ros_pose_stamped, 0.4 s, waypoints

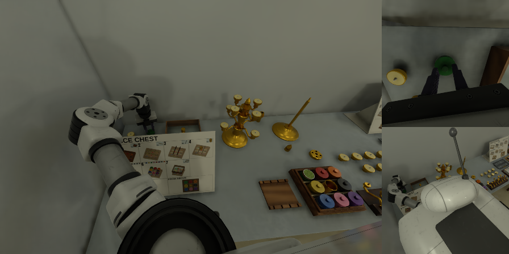R 861 114 34, -2 1 -100, 12 -99 -1, 30. Base. Head -12 48. Camera 247 -16 695, 65 -14 -74, -21 -98 0
pose: {position: {x: 0.8607, y: 0.1144, z: 0.0339}, orientation: {x: -0.998, y: -0.062, z: 0.008, w: 0.004}}
gripper: {position: 0.0299}
base: {forward: 0.0000, left: 0.0000, turn_left: 0.000}
head: {pan: -0.208, tilt: 0.839}

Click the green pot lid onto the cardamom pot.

pose: {position: {x: 0.8605, y: 0.1142, z: 0.0221}, orientation: {x: -0.998, y: -0.063, z: 0.004, w: 0.004}}
gripper: {position: 0.0000}
head: {pan: -0.207, tilt: 0.839}
